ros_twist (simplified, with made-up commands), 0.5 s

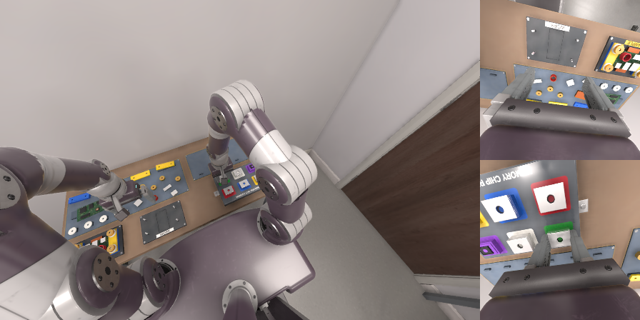R 361 -110 51, 0 0 -100, 1 100 0, 39. L 333 219 164, 0 0 -100, 0 100 0, 94. Base. Camera 5 -30 743, 49 -24 -84, -43 -90 0

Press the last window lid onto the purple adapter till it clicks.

right_twist: {linear: {x: 0.000, y: 0.001, z: 0.001}, angular: {x: 0.00, y: 0.00, z: 0.01}}
right_gripper: {position: 0.050}
left_twist: {linear: {x: 0.000, y: 0.000, z: 0.000}, angular: {x: 0.00, y: 0.00, z: 0.00}}
left_gripper: {position: 0.094}
cmd_vel: {linear: {x: 0.000, y: 0.000}, angular: {z: 0.000}}
